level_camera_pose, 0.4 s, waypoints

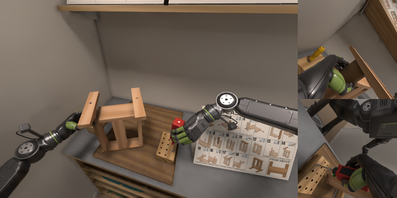R 126 435 315, -58 71 39, -47 9 -88, 36, tips 16 22 124, 22 73 125, 4 72 125, -12 70 122, -27 68 109. L -243 386 363, 98 0 21, 21 2 -98, 53, tips 15 -14 124, 21 -82 126, 4 -82 125, -13 -82 122, -27 -77 109. Base. Head -13 38. Camera 639, 0 61 79, 100 0 0
R532609329442571539453509412036t500500500i500500500m500500500r500500500l500500500 L439597341598500521521502402053t500500500i500500500m500500500r500500500l500500500 B500500500 E500500

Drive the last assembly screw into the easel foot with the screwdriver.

R531609329441571539452508413021t500540484i498477494m500487496r500494498l500498500 L439597341598500521521501402038t505448479i500531492m500518496r500508499
